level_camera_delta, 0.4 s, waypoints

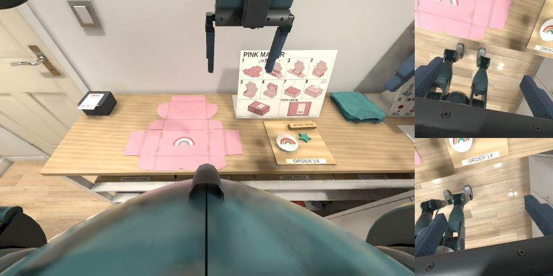R 405 159 249, 0 100 0, 100 0 0, 110. L 68 155 307, 0 100 0, 100 0 0, 110. Base. Head 0 53. Camera 1372, 0 80 61, 100 0 0

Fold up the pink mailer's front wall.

R520536506510497521500 B500500500
